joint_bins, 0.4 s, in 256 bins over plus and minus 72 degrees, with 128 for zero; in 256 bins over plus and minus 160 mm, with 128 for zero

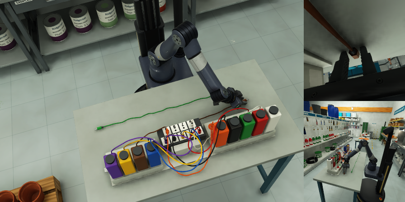R joints -25 39 91 60 50 69, 447 344 16, -7 70 -71, -100 -10 0, 24. Torso joints 378. Base. Camera 1222 -237 1443, -55 7 -83, 27 96 -10

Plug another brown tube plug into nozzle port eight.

128 128 128 128 128 128 5 128 128 128 128
